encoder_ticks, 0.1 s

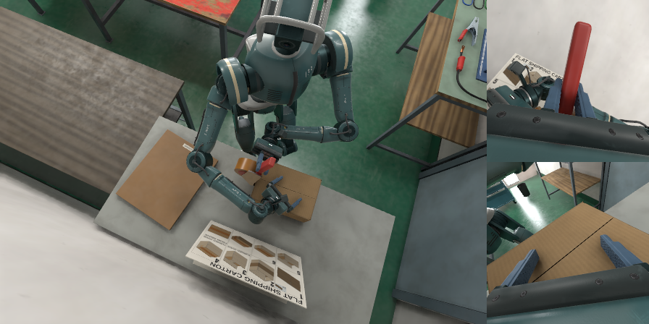R joints 57 40 -59 80 -56 80 -81, 467 -101 119, -28 83 -48, 95 32 0, 108. L joints 67 -4 -101 107 -44 -80 -69, 386 -208 271, 77 -54 33, -62 -74 25, 22. Torso joints 418. Base. Camera 603 -389 1162, -29 13 -95, 33 94 3
2691,2505,1375,2953,1411,2956,1122,108,2810,1997,896,3265,1543,1133,1258,22,418,0,0,2048

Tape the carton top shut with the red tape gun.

2689,2505,1368,2953,1397,2951,1121,108,2819,2010,906,3276,1552,1141,1255,0,418,0,0,2048
